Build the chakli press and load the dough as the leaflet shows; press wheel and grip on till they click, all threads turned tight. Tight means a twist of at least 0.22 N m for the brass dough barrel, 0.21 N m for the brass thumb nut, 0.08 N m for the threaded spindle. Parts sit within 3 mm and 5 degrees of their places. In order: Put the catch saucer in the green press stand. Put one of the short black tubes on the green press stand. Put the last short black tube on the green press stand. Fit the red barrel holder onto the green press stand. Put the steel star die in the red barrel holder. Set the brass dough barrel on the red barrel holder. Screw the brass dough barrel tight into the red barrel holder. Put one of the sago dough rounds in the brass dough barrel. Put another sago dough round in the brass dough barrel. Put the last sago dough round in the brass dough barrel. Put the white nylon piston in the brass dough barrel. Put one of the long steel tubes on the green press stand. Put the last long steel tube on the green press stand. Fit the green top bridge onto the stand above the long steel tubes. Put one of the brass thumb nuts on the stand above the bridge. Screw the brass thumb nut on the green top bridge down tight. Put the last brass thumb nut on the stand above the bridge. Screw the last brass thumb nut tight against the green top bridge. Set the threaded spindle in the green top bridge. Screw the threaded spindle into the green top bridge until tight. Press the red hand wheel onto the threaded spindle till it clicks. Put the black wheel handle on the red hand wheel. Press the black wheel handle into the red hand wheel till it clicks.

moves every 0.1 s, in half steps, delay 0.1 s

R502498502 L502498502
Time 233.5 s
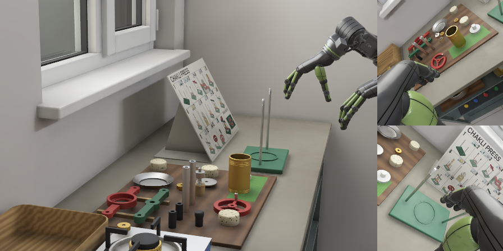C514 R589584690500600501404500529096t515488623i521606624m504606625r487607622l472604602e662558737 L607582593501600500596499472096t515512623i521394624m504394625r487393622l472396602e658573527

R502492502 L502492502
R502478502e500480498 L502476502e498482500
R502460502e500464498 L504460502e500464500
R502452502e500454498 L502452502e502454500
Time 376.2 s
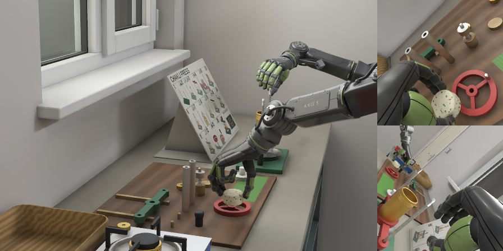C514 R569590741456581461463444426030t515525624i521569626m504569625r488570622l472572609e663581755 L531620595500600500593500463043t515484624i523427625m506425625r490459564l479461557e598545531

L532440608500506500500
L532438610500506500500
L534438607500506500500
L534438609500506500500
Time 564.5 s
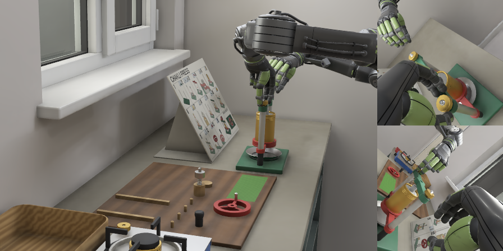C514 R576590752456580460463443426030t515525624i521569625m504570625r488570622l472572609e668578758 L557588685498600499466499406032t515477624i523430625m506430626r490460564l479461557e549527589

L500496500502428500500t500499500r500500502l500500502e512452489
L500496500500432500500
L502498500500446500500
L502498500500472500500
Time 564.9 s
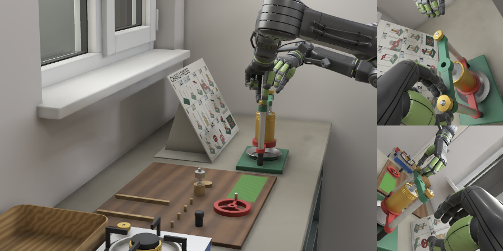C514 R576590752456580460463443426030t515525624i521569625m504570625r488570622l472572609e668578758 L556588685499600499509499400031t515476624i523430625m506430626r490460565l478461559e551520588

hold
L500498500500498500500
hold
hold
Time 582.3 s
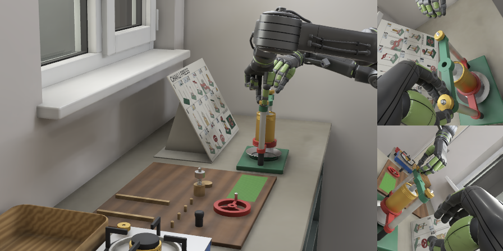C514 R576590752456580460463443426030t515525624i521569625m504570625r488570622l472572609e668578758 L556588685500600500502500400018t517473624i525439625m506442624r490460561l479460555e550528586

L506498499500528500500t502464485i496520492m499514493r500499497l500499498
L506498499500528500500t501461482i496522490m500515492l500499498
L506498499500530500500i496523490
L508498498498530500500m499513492r499499498l500499499
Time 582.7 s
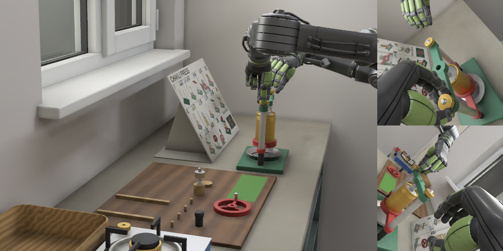C514 R575590752456580460463443426030t515525624i521569625m504570625r488570622l472572609e668578758 L556588685500600501482501402016t519472624i527439626m507444624r490459558l479459552e550529586

L511498496498528500500m497512493l500499499
L511498496500522500500
L506496499500516500500t499463482m500512493r500498499
L508496498500512500500
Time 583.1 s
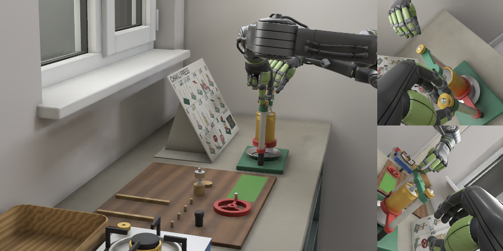C514 R576590752456580460463443426030t515525624i521569625m504570625r488570622l472572609e668578758 L556588685500600501465501406015t520471624i528439626m506444623r490458556l478458551e549532588

L508496498500510500500
L506496501500510500500
L506496501498512500500t497464483i492523489m501513493
L506496501498518500500
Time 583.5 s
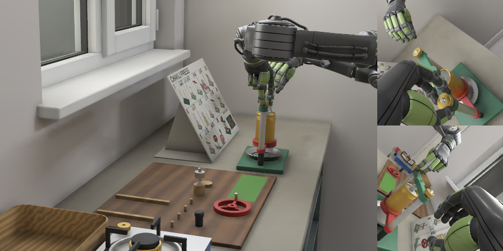C514 R576590752456580460463443426030t515525624i521569625m504570625r488570622l472572609e668578758 L556588685500600500458500409014t520470623i527439626m504444623r490457556l478458551e549533589

L506496501500526500500
L508496498500530500500e496504521
L508496498498528500500t494464483i494525488m500511494
L508496498498522500500
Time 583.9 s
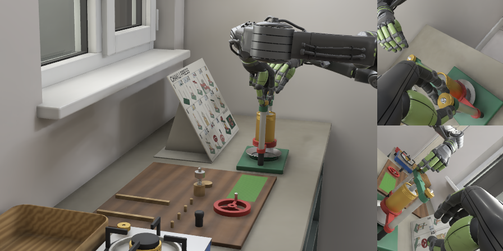C514 R575590752456580460463443426030t515525624i521569625m504570625r488570622l472572609e668578758 L556588685500600500444501417014t523471623i525438626m505446623r490457556l478458551e548534592

L508496498500516500500t491464483i495526488m501509495
L508496498500512502500
L508496498500512502500t489465483i497527488
L508496498498512500500
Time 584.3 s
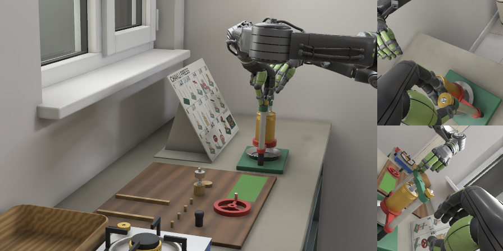C514 R575590752456580460463443426030t515525624i521569625m504570625r488570622l472572609e668578758 L556588685500600501435500424014t524470623i522436626m505446623r490457556l478458551e548535594

L509496496498510500500t486465483m501508496
L504496497500498500500
hold
hold
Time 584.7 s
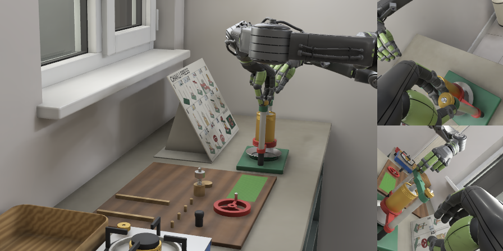C514 R576590752456580460463443426030t515525624i521569625m504570625r488570622l472572609e668578758 L556588685500600501435501424014t524470623i524437626m506446624r490457556l478458551e548535594

hold
L504498499
Lt492473490i496519493m500505497
L504498499500502502500t496492498i499506498m500502499
Lt500501500i500499500m500499500
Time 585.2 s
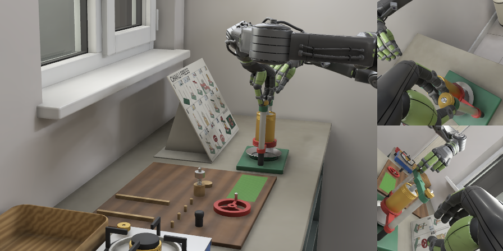C514 R576590752456580460463443426030t515525624i521569625m504570625r488570622l472572609e668578758 L556588685500600501434501425015t524471624i524436626m506446623r490457556l478458551e548535595

Lt499503500i500497500m500496501
L504492497498502500500t498505500i500495500m500492501
L505476497t493512500i500488499m501479501r500501502l500500503
L504456497500496500500t492510500i499490499m501477500r500502506l501502505
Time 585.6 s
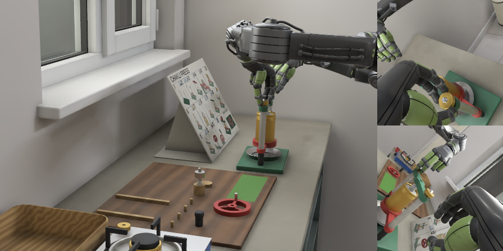C514 R576590752456580460463443426030t515525624i521569625m504570625r488570622l472572609e668578758 L556587685500600501433500425024t523475624i525432626m505440624r490457556l478458551e548535595

L499436494500492500500t494504500i499495499m501485500r500502504l501503505
L490434482500484500500t496499500i499500500m500497500r500502506l501502504e506470480
L472474461500466500500t498498501m500503501r500501505l500500503e512484447
L455520440500448500500l500500502e518504419
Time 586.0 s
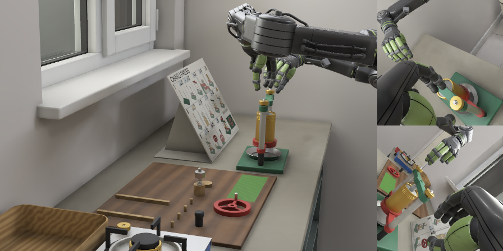C514 R576590753455580460463443426030t515525624i521569625m504570625r488570622l472572609e668578758 L555575683499600501441500419043t516482624i524425625m506423625r490460562l479461557e549530592

L447542429500440500500i500501500l500500502e524518407
L448542427502438500500m500501500r500500501e529518412
L449544429500438500500r500500501e531518422
L449542431500438500500e533514432
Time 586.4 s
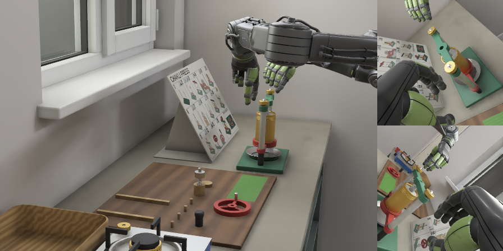C514 R576590752456580460463443426030t515525624i521569625m504570625r488570622l472572609e668578758 L543584668500600501482501402041t515481625i524426625m506425625r490460565l478461559e554532573

L449542431500438500500
L450542433500438502500
L449542431500438502500
L450542433500440500500
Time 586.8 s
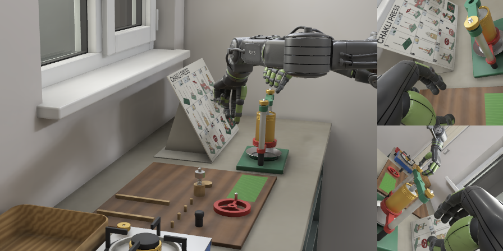C514 R576590752456580460463443426030t515525624i521569625m504570625r488570622l472572609e668578758 L530595651499600500534501406041t515481625i524426625m506425625r490460566l478461559e563537557

L449544431500438500500
L450542433500438500500
L450540433500438500500
L452540434500440500500
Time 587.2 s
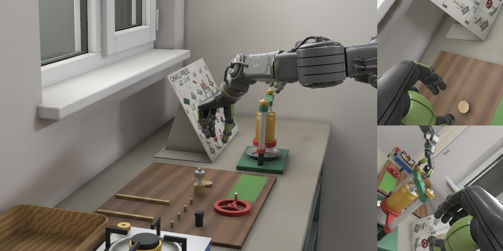C514 R576590752456580460463443426030t515525624i521569625m504570625r488570622l472572609e667578758 L520604638500600500568500427041t515481625i524426625m506425625r490460566l478461559e567540552

L458536441500448502500
L464528452500456502500
L474520462500466500500
L483514475500476500500
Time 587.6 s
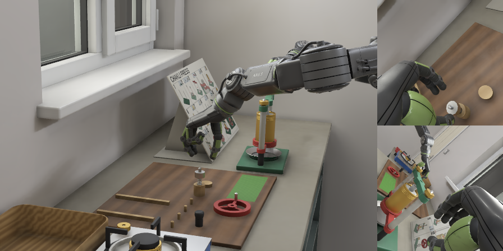C514 R576590752456580460463443426030t515525624i521569625m504570625r488570622l472572609e667578758 L511612626499600500590501456041t515481625i524426625m506425625r490460566l478461559e569541550

L491504487
L499500496498496500500
hold
hold
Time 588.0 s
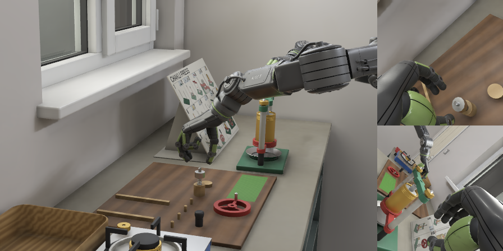C514 R576590752456580460463443426030t515525624i521569625m504570625r488570622l472572609e667578758 L509613623499600500593500464041t515481625i524426625m506425625r490460566l478461559e568542550

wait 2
L502496502
L505496503
hold
L502496502
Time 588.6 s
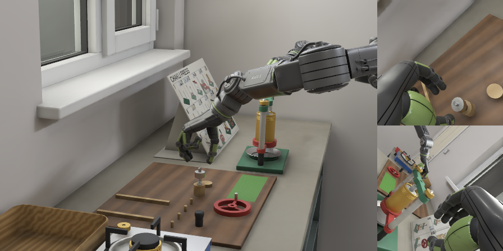C514 R576590752456580460463443426030t515525624i521569625m504570625r488570622l472572609e667578758 L509613624499600500593500463041t515481625i524426625m506425625r490460566l478461559e568542550

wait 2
L505502503
L506510507502500500500
L506520509
L504526507
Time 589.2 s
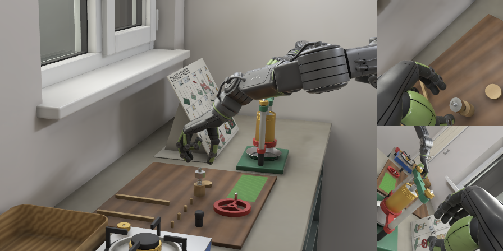C514 R576590752456580460463443426030t515525624i521569625m504570625r488570622l472572609e667578758 L510614624500600500593500463041t515481625i524426625m506425625r490460566l478461559e568542551

L503528505e486500513
L502526502e490500512
L502520500e492500510
L504518499
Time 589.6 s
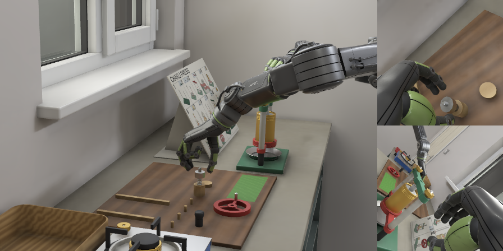C514 R576590752456580460463443426030t515525624i521569625m504570625r488570622l472572609e668578758 L510621626500600500593500463041t515481625i524426625m506425625r490460566l478461559e566542554

L504510501
hold
hold
L502496500t500498500i500501500m500501500
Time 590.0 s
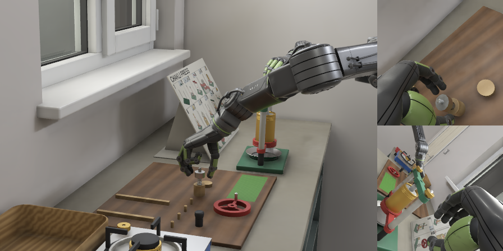C514 R576590752456580460463443426030t515525624i521569625m504570625r488570622l472572609e668578758 L510624626500600500593500463041t515481625i524426625m506425625r490460566l478461559e565543554

Lt500494500i500505500m500505500
hold
Lt500494500i500504500m500505500
Lt500495500i500504500m500505500
Lt500495500i500504500m500505500
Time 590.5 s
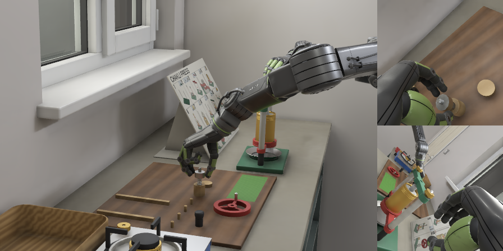C514 R576590752456580460463443426030t515525624i521569625m504570625r488570622l472572609e668578758 L510624625500600500593500463030t515475625i524430625m506430625r490460566l478461559e565542554

Lt500495500i500504500m500505500
Lt500499500i500504500m500505500
Li500505500m500500499
Lt500497499i499500500m500501499
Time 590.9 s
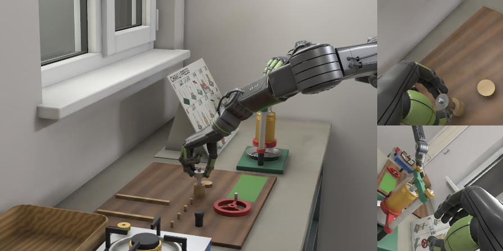C514 R576590752456580460463443426030t515525624i521569625m504570625r488570622l472572609e667578758 L510624625500600500593500463022t515472625i524435625m506435626r490460566l478461559e565542554

Lt500491498i500500499m500502499r500500499
Lt501486497i499502499m500505499r500500497l500500497
Lt500489498l501500497
L502488502i499504499r500500497
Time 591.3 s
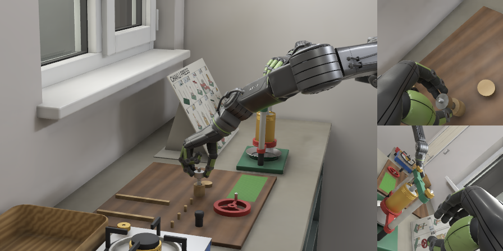C514 R576590752456580460463443426030t515525624i521569625m504570625r488570622l472572609e667578758 L510624625500600500593500463021t515471625i524435625m506435625r490460565l478461559e565542554

L502474502t500491498r500500497l501499498
L502456502i500505499m500506498l501500498
L504440501r500500497l500500498
L516434517500494500500t501490497r500500497l500500498
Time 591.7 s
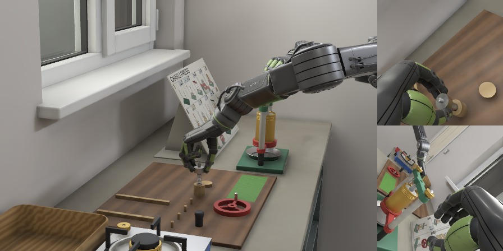C514 R575590752456580460463443426030t515525624i521569625m504570625r488570622l472572609e667578758 L510619626500600500593500463021t515471625i524435625m507435626r490460561l479460555e566542553

L531438541500486500500t501489497m499507498l500500498
L546438564500478500500t501488496i499505498m499507497r500499498l500499498
L555434581500472500500r500499498l500499498
L561428590500470500500e447472580
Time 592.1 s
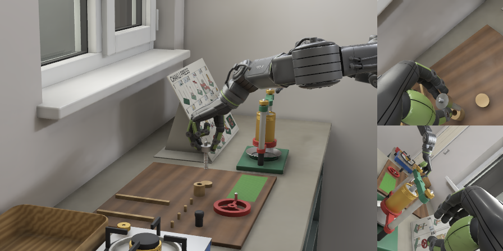C514 R576590752456580460463443426030t515525624i521569625m504570625r488570622l472572609e668578758 L516606633500600501596500472020t515470625i524435625m506435626r490460558l479460553e564540555

L565426591500470500500i499505499r499499499l500499499e446460595
L566422593500468500500e449452610
L568424592500468498500
L566424593500468498500t501488497r500498499
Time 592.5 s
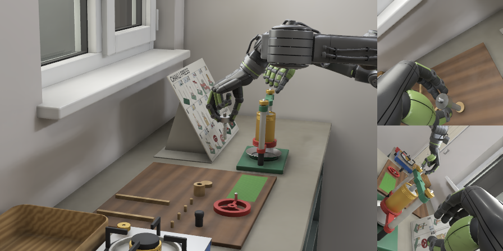C514 R576590752456580460463443426030t515525624i521569625m504570625r488570622l472572609e668578758 L530589655499600501600501498020t515470624i524435625m506436625r490459557l478458551e551530581

L566424593500468500500e483444638
L568424592500468498500e504422640
L568424592500468498500e529396635
L565424591500468500500e557384629
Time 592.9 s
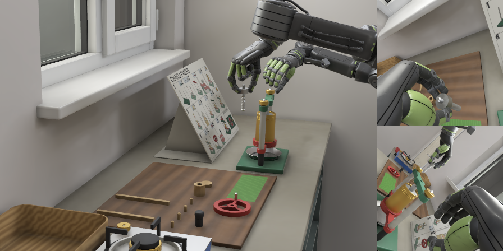C514 R576590752456580460463443426030t515525624i521569625m504570625r488570622l472572609e668578758 L542575673500600500598500519020t516471624i524435625m506436625r490457556l478458551e550519603

L565424589500468500500e578388623
L565442589500470500500e585416618
L563472589500470500500e574464616
L548516568502476500500e545508593
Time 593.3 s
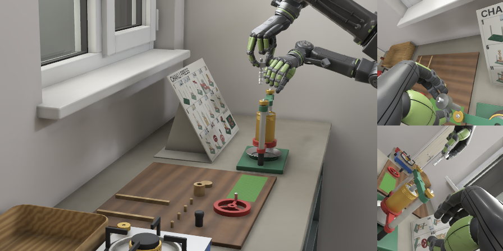C514 R576590753455580460464443426030t515525624i521569625m504570625r488570622l472572609e668578758 L556560693499600500591501542020t516471624i524435625m506436625r490457556l478458551e565497630

L526556536502488500500e511532557
L508566509502496498500e494534530
L502554498
L501532496
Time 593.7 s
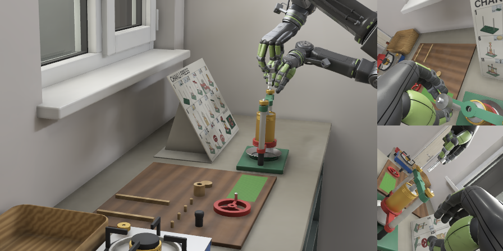C514 R576590753455580460463443427030t515525624i521569625m504570625r488570622l472572609e668578758 L563569703500600500585500553020t516471624i524435625m506436625r490457556l478458551e570500644

L502512498
hold
hold
hold
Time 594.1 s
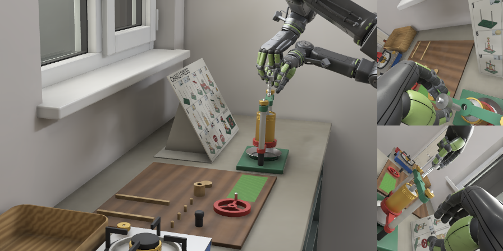C514 R576590753455580460464443426030t515525624i521569625m504570625r488570622l472572609e668578758 L563573703500600500585500553020t516471624i524435625m506436625r490457556l478458551e569503645

hold
L501498496
hold
L500498498498500502500
L498502500t500488497
L498504502498500502500
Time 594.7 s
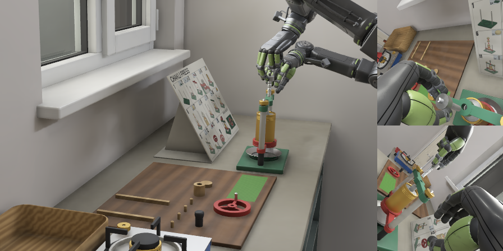C514 R576590753455580460463443426030t515525624i521569625m504570625r488570622l472572609e668578758 L563573703500600500585500553020t516471624i524435625m506436625r490457556l478458551e569503645

L499504504499500504500
L498504502499500504500
L498506502498500502500
L498506500498500502500
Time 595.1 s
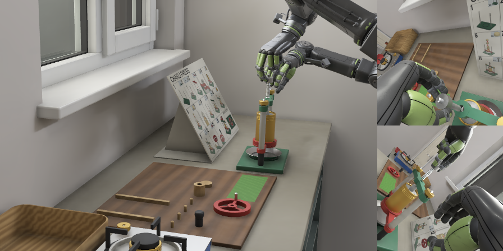C514 R576590753455580460463443426030t515525624i521569625m504570625r488570622l472572609e668578758 L562575704497600498585503553020t515471624i524435625m506436625r490457556l478458551e570504647

L500508498
L502508498
L502508498
L502508498
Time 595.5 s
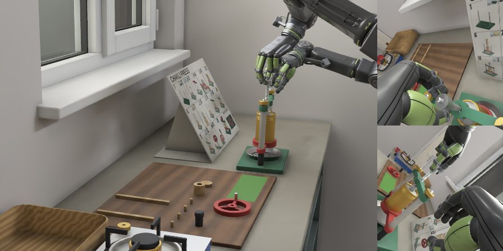C514 R576590753455580460463443426030t515525624i521569625m504570625r488570622l472572609e668578758 L562577705496600498585505553020t515471624i524435625m506436625r490457556l478458551e570505648

L499510496
L499510496
L499508496
L502508498
